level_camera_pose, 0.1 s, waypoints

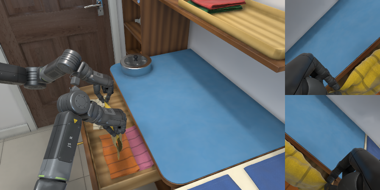R -109 588 551, 5 100 2, 90 -6 44, 0, tips 15 37 124, 17 51 124, 7 45 63, -11 43 56, -22 42 51. L -167 589 742, 6 100 1, -98 6 -19, 0, tips 15 -31 125, 19 -45 123, 7 -45 63, -11 -43 56, -22 -42 51. Base. Camera 1470, -2 61 79, 100 3 0
R473647388505600502590494544000t500500500i500500500m500500500r500500500l500500500 L458647436506600501402506481000t500500500i500500500m500500500r500500500l500500500 B500500500

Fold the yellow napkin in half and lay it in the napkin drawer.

R467653387506600503589493544000t501507498i501495498r501500500 L453653434507600501402507480000t501490497i500505498r501501500
